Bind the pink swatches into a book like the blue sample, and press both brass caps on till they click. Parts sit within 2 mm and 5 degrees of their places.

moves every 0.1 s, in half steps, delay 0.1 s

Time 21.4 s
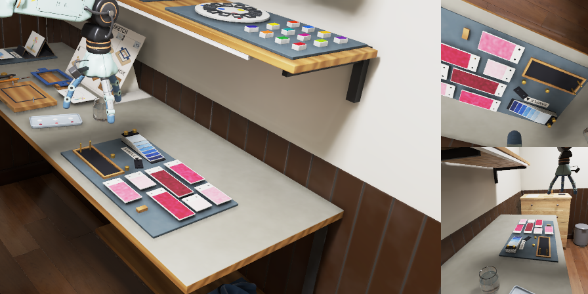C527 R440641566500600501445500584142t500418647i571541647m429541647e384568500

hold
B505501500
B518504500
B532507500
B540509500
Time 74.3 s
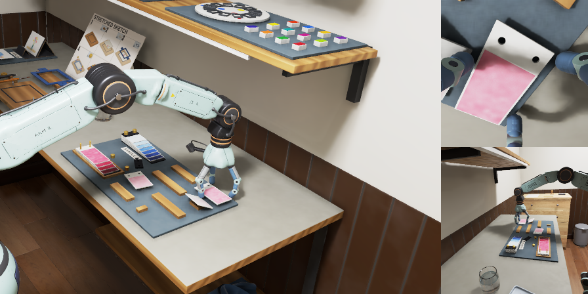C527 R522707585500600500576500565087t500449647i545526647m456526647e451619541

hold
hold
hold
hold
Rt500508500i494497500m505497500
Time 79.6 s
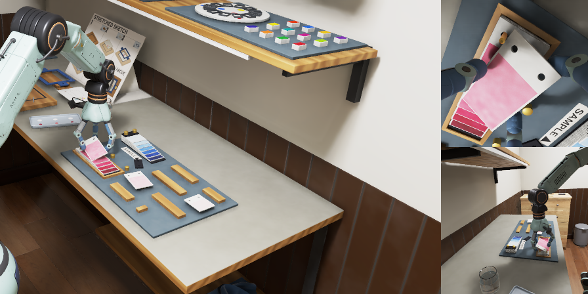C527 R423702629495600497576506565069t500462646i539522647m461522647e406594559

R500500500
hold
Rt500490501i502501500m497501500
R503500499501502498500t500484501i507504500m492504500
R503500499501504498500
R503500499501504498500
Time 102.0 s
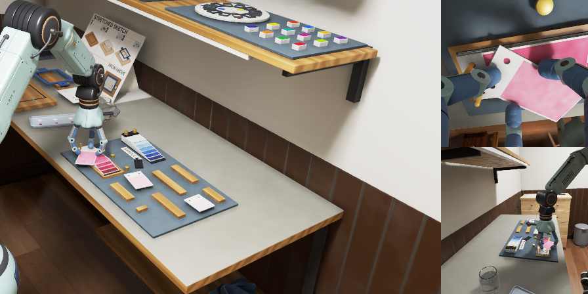C527 R420704624500600501502501400046t500477646i531516647m469516648e403589555

Rt500498503i489498498m515497496
Ri486498497m515498496
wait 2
R500506500t500500499i496500498m503499498
R500502500i494499497m505499497
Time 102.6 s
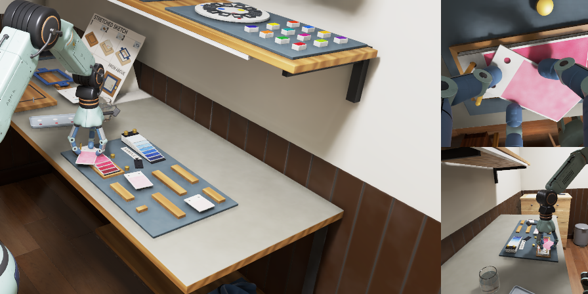C527 R420703624500600501502501400045t500477647i531516648m470517648e403589555

R502498501t500500498i493500497m506499497
R503494499i490499497m509498497
R503490499i488498497m512497497
R503488499t500500501i486498497m514497497
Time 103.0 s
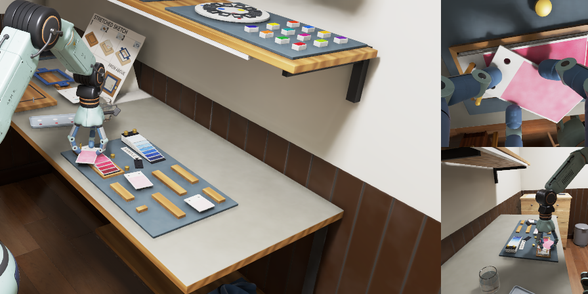C527 R420703624500600500502500400046t500477645i530517647m469517647e403589555

R503488499
R502488501
R502486501
R500484500
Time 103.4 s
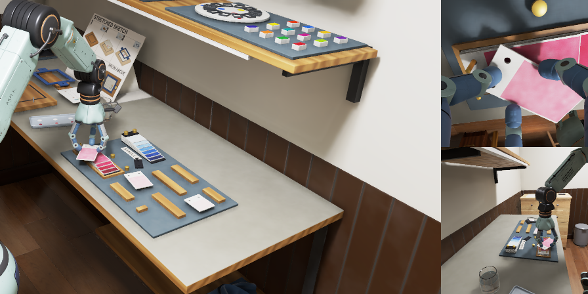C527 R421700624500600500502500400045t500477646i531517647m469516647e403588554

R500484500
R500486500
R500488500
R500492500
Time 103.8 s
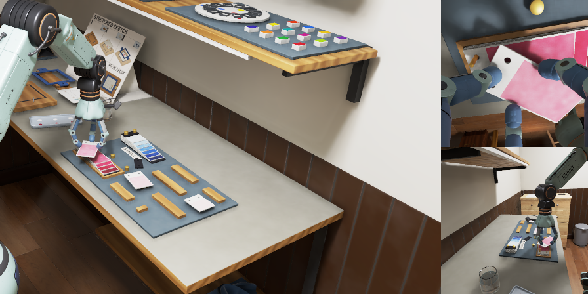C527 R421697624500600500502500400045t500477646i531517647m469516647e403587553

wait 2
R500500500
hold
R500500500500498500500
R498500504500488500500
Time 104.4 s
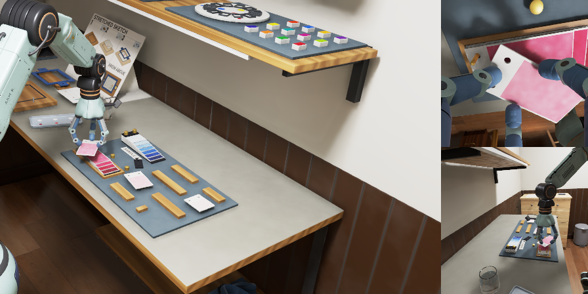C527 R421696624500600500502500400045t500477646i531517647m469516647e403587552

R497500505502476501500
R496500509502468501500
R495500511502466501500
R494500513502464501500
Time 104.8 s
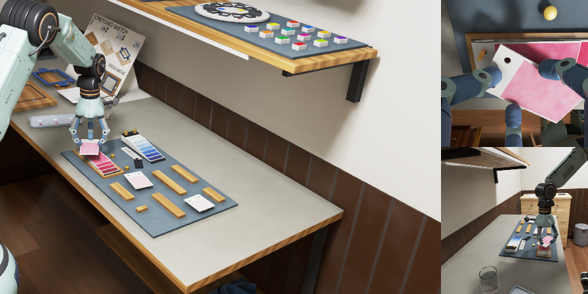C527 R420696626499600501521501402045t500477646i531517647m469516647e403587553

R495500511502462501500
R495500511502462501500
R495500511502464501500
R495502511502466501500
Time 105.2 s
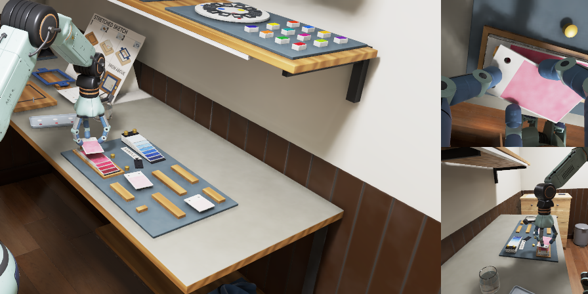C527 R419696628498600502547502412045t500477646i531517647m469516647e402588554

R496504509502470501500
R499504506502478501500
R500504504500486500500
R499504502500492500500
